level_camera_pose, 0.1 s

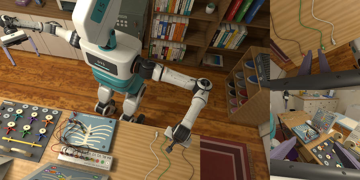R -630 793 711, 50 44 -75, -83 0 -56, 128. L 243 993 289, 9 98 16, -85 -1 53, 20. Base. Camera 1145, 2 84 53, 100 -2 0
R343698428550544425417500444128 L561748322509598516415499553020 B500500500

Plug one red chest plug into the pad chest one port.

L571752325511596527409499543020
